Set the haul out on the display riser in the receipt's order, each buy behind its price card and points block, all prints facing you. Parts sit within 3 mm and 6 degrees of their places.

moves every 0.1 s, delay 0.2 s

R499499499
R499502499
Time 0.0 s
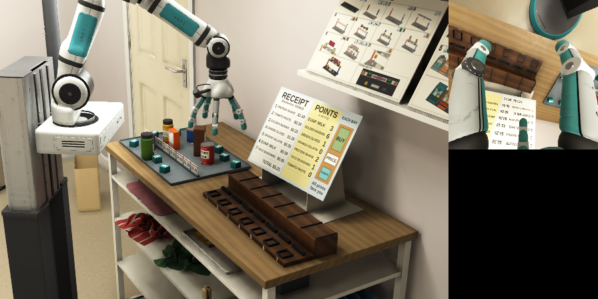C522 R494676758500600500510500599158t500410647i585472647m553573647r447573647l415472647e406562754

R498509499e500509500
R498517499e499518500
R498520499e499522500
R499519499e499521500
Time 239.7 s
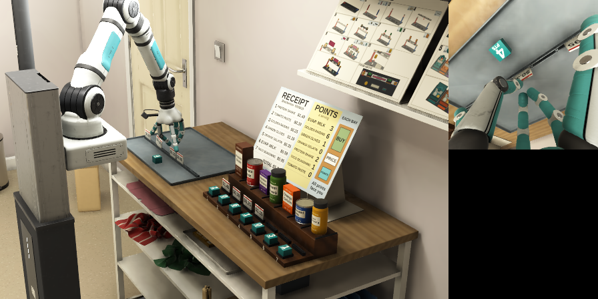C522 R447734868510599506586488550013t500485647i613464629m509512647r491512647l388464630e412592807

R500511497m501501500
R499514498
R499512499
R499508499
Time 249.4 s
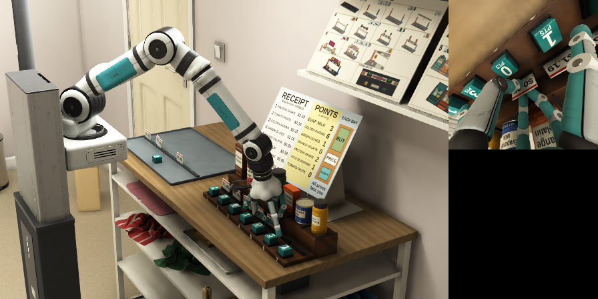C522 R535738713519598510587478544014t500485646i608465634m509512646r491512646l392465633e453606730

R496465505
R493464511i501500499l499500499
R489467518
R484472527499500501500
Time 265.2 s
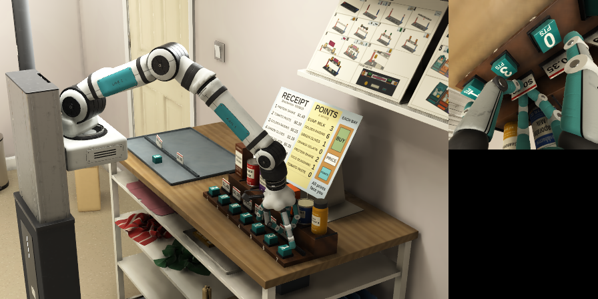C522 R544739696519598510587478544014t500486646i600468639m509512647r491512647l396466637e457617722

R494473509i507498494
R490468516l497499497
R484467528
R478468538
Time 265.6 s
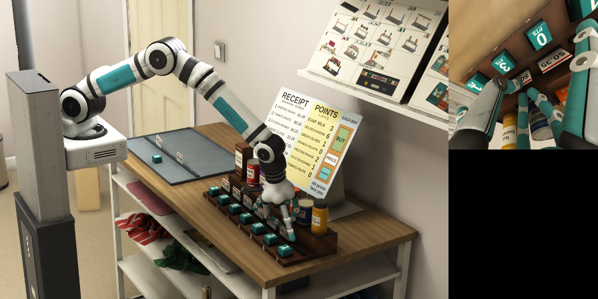C522 R543731698519598510587478544013t500486646i611464631m508512647r491512647l391465633e453608725

R473473547499499501500
R471478552l496499496
R469483555
R468487555500499501500
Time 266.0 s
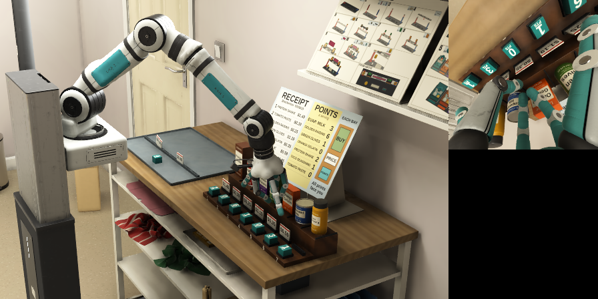C522 R533718716519598509587479545013t500486646i613464629m508511647r491512647l390464632e443592737

R468491555500499502500
R468493556
R468495556
R468496555
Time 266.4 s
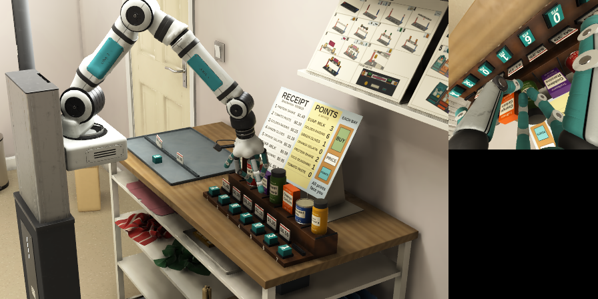C522 R519713740518598508587480546013t500486646i613464629m508511647r491512647l389464631e432582748

R468498555500499501500
R468500556500499502500
R469501556
R469501555
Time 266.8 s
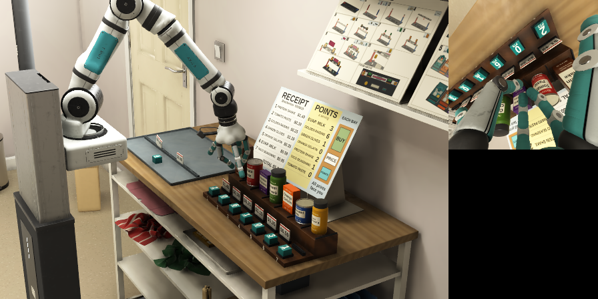C522 R505712765517598508587482546013t500486646i613464629m508511647r491512647l389464631e423577757

R468502555500499501500
R468503555
R469504555501500501500
R469505555501500502500
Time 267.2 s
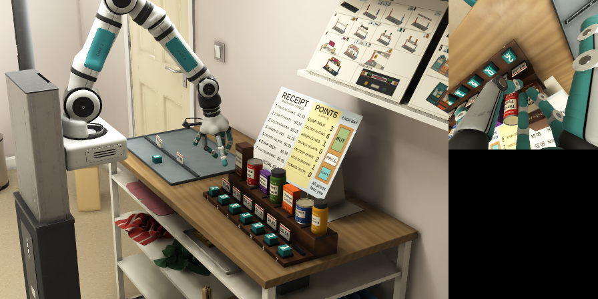C522 R491714790516599507587483547013t500486646i613464629m508511647r491512647l389464631e416575766

R469505555
R469505555501499501500
R469506556501499501500
R469507556
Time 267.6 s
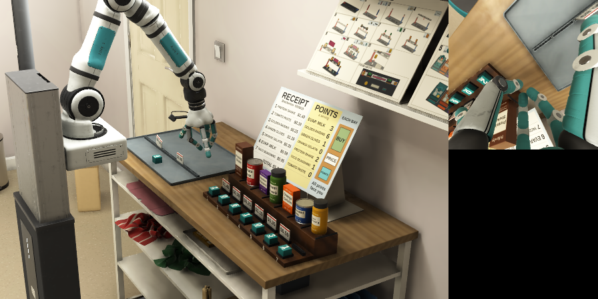C522 R477716815514599507587484547013t500486646i613464629m508511647r491512647l389464631e413576775

R470508555500499501500
R470508555
R470509555501500502500
R470509554
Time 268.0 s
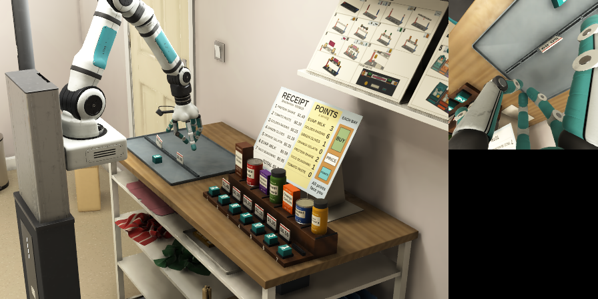C522 R463720839513599506586485548013t500486646i613464629m508511647r491512647l389464631e412580788

R470510554501499501500
R469510554500499501500
R471511552
R473511549
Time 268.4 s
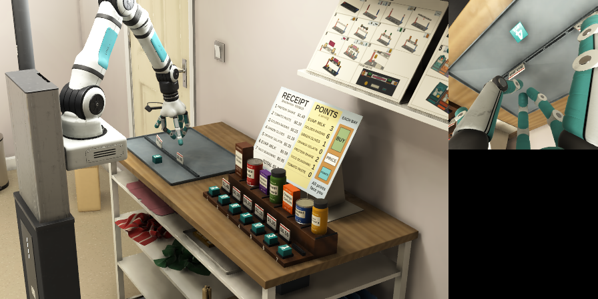C522 R449724864512599506586487548013t500486646i613464629m508511647r491512647l389464631e409587802

R476510543501499501500
R478510537
R482509530501500501500
R486508524500500501500
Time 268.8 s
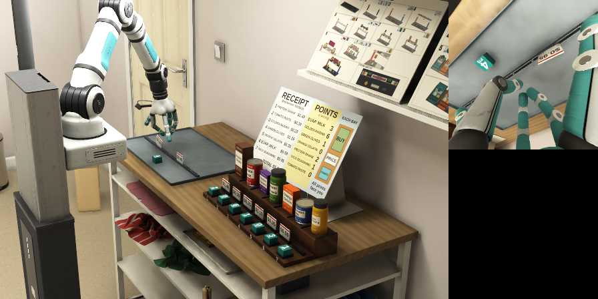C522 R437729885511599505586488549013t500486646i613464629m508511647r491512647l389464631e406596814

R490507516
R493506510
R497503504
hold
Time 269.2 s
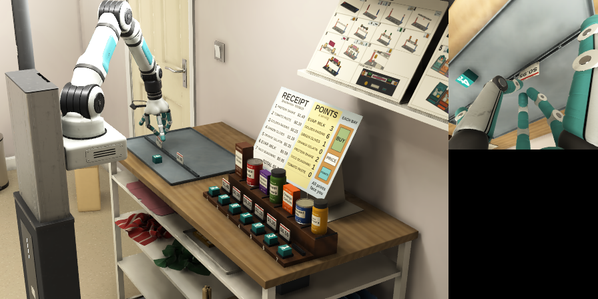C522 R431733895510599505586489549013t500486646i613464629m508511647r491512647l389464631e404601820

hold
hold
hold
R500499498
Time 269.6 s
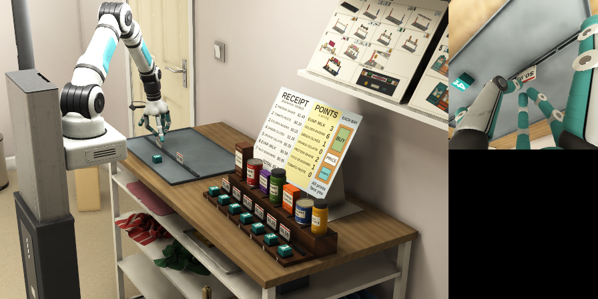C522 R431734895510599505586489549013t500486646i613464629m508511647r491512647l389464631e404602820

R501499497
hold
hold
hold
R499500498509500505500t500498500m501502499r499501499
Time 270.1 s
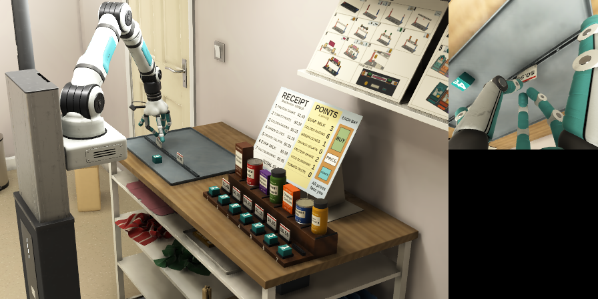C522 R431734895510599505586489549013t500486646i613464629m508511647r491512647l389464631e404602820

R500502496517500509500
R501502495517500509500
R501502497513500506500
R501505499508500503500
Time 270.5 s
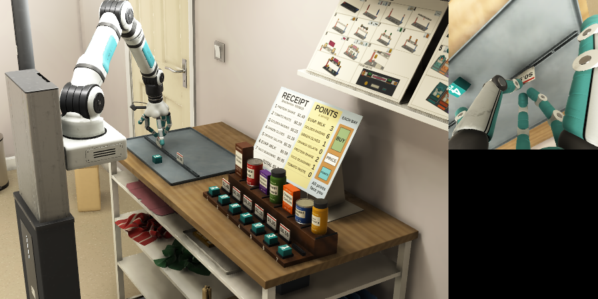C522 R431735895502598520587489547015t500484646i613464629m509513646r490513646l389464631e408598816

R499508500
R499508501
R499506501
R499504500
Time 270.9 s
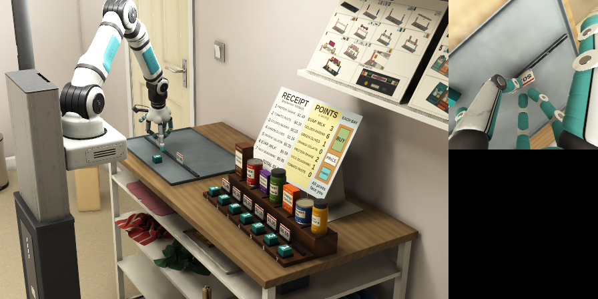C522 R431738895498595530588488546017t500484646i613464629m509513646r490513646l389464631e409599816

hold
R499499498
hold
hold
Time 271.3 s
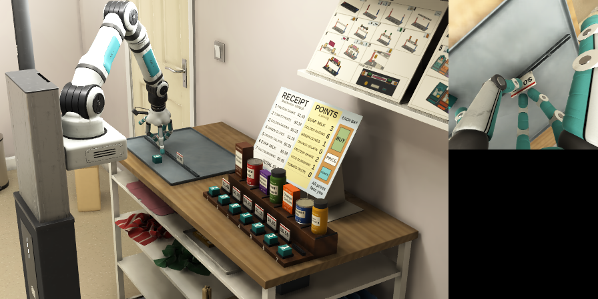C522 R431740896498595530588488546017t500484646i613464629m509513646r490513646l389464631e409600817

Rt500503500m499498500r502498500l498499498
Rt500504500m498497500r503497500
Rt500504500
Rt500504500m498496500r503496500
Rt500504500m498496500r503496500
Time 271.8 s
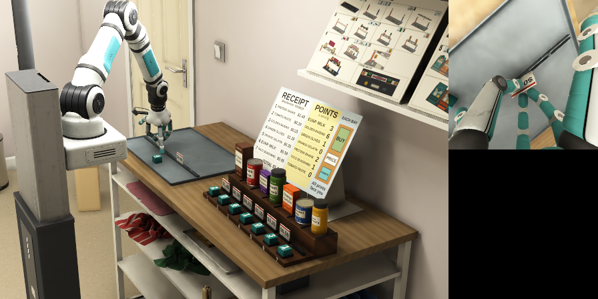C522 R431740896498595530588488546012t500487646i613464629m508512646r492511646l389464631e409600817

Rt500504500m497496500r503496500
Rt500504500m497496500r503496500
Rm496496501r505494502
Rt500501499m496496501r502498499
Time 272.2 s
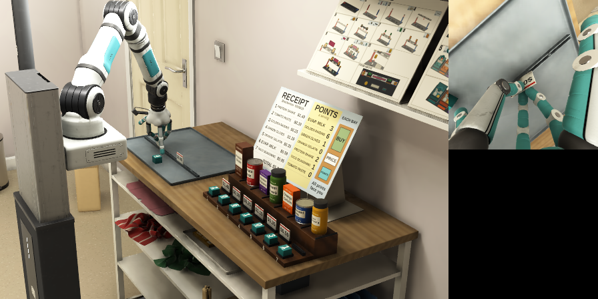C522 R431740896498595530588488546004t500491647i613464629m507508647r493508647l388464630e409600817

Rt500504497i499500501m496497496r504496495l500500499
Rt500507495i495501504m495494493r505494491l502501502
Rt500509494i494502505m494494492r507493492l506502505
Rt500508496i494502505l506502505
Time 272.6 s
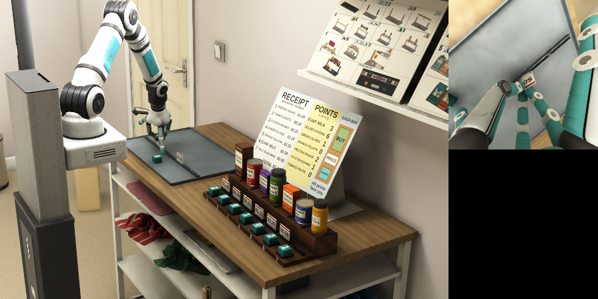C522 R431740896498595530588488546002t500491646i612464629m506507649r494507648l390464631e409600817

Ri494502505m494493495l507502505
R500497499i494502505r506492495l506502505
R500496499i494502504l506502504
R500492498i494502504l506502504
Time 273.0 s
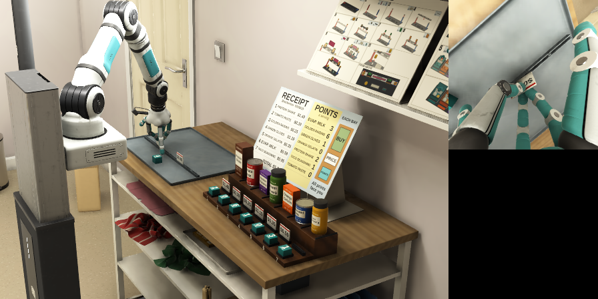C522 R431740896497596530588488546002t500493646i605466635m506508647r494507647l397467637e409600817

R501485496i494502504l504501502
R505481489i493502504r507492494l504501502
R510481480499500500500i493502504l504501502
R516483469i493502504l505502502
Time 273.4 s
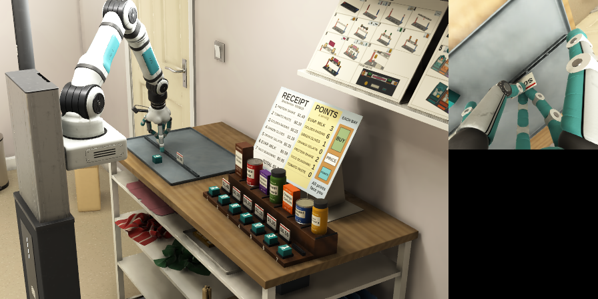C522 R431735895498595530588488546002t500493646i598468640m506508647r494508647l403469641e409596814

R521486459499500500500i494502503l505502502
R526487451498501499500
R530488445l503501501
R532489441498500499500
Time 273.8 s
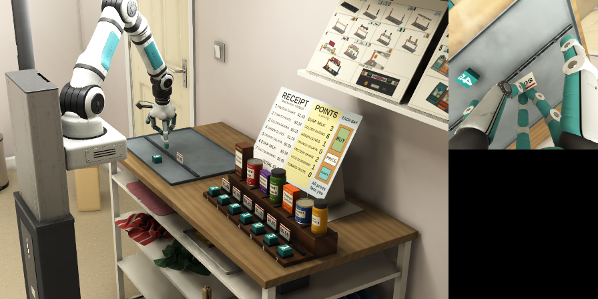C522 R440728880498596528588488546002t500493646i591471644m506508647r494508647l409471644e412588803

R532491439497500499500
R532492439497500499500
R532492440497500499500
R533492440497501499500
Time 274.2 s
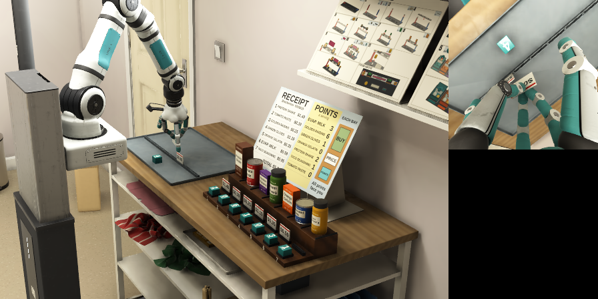C522 R454724855499597526588488546002t500493646i589471645m506508647r494508647l411471645e416582789

R533493439497501499500
R533494439497500498500
R532494439497500498500
R533493440497501499500
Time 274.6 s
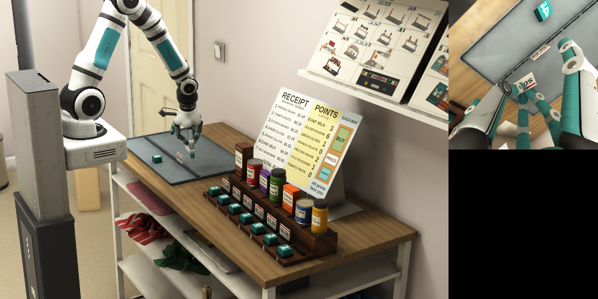C522 R469721829500597523588489546002t500493646i589471645m506508647r494508647l411471645e419579777

R533494439497501499500
R534494439
R534494439497500498500
R533495439
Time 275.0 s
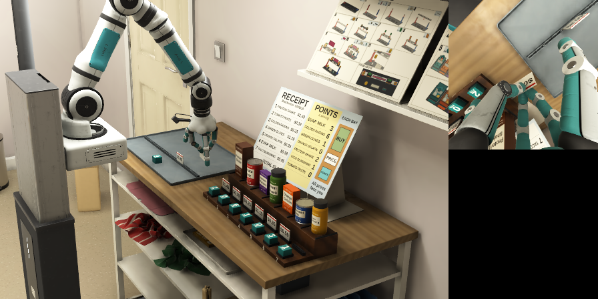C522 R483719802502598520588489546002t500493646i589471645m506508647r494508647l411471645e422578766

R533495440497501499500
R533495439497501499500
R533495439497501498500
R533496439497500498500
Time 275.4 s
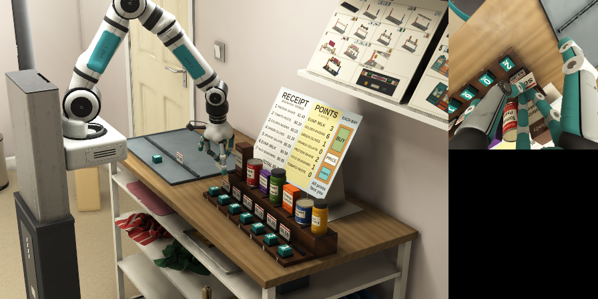C522 R498716776504598517588489545002t500493646i589471645m506508647r494508647l411471645e428580757

R534496440497500499500
R533497440497501499500
R533497440497501498500t500506497m493493495
R533497440497500498500
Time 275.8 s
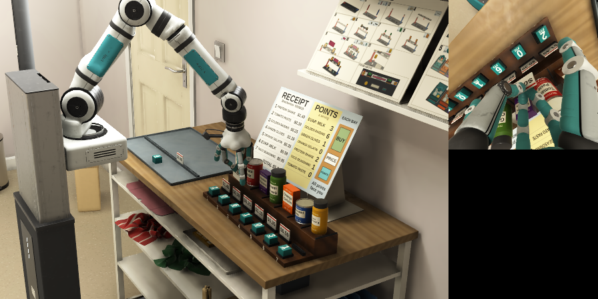C522 R513715750505599514588489546002t500493646i589471645m506508647r494508647l411471645e436585747

R532497440497500499500
R532499440497501499500r508491493
R532500440497501498500
R532501441
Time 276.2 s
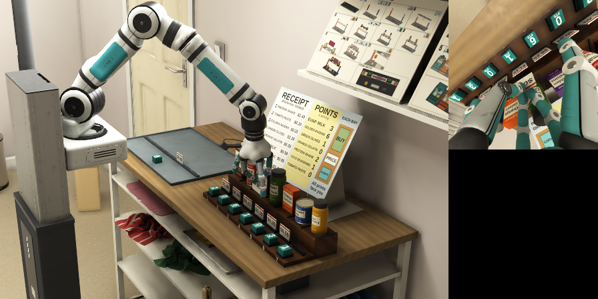C522 R528714723507599511588489546002t500493646i589471645m506508647r494508647l411471645e445594737

R532502442497500498500
R530506445
R526509450498501499500
R522514458498501499500
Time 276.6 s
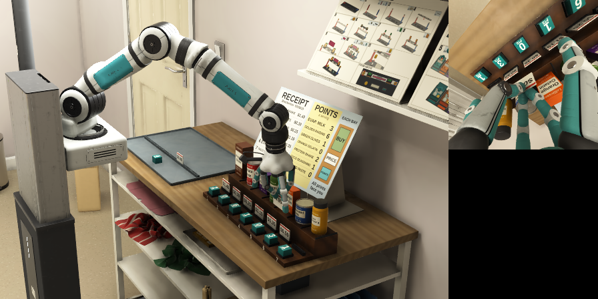C522 R543715697508599508588489546002t500493646i589471645m506508647r494507647l411471645e454610725

R517519468498501498500
R511524479
R506527488
R503525495499500499500
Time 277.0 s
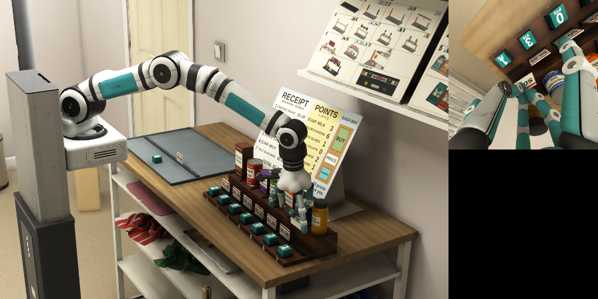C522 R552723680509599506589489545002t500493646i589471645m506508647r494507647l411471645e460628717

R500519499
R499511501
hold
hold
